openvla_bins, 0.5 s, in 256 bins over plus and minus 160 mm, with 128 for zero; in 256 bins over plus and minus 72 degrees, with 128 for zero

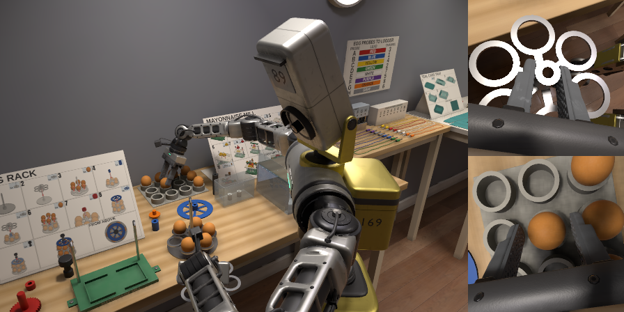R -280 95 1448, -39 91 13, -55 -34 76, 52. L -64 294 882, 2 34 94, 100 2 -3, 23. Base. Camera 1617, 0 -91 -41

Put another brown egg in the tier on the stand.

128 135 131 128 128 128 119 128 128 128 128 128 128 0 128 128 128
